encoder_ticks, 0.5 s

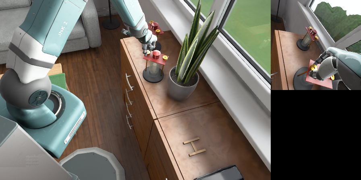R joints 19 40 110 -7 0, 619 -168 161, -2 0 -100, 95 -32 -2, 10, tips 16 29 125, 15 64 125, 7 44 64. Torso joints 763. Base. Camera -91 -354 810, 56 19 -80, 37 -93 3
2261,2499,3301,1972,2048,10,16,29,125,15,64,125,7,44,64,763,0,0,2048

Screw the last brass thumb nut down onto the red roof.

2262,2499,3301,1972,2048,7,-1,33,125,31,62,125,7,44,68,763,0,0,2048
